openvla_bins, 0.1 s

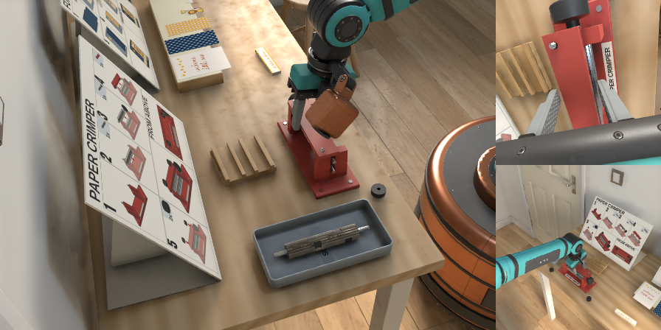R 123 -85 1013, -12 73 68, 95 -11 28, 52. Camera 765, -7 -69 -72

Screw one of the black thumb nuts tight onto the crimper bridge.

127 124 123 128 128 128 118
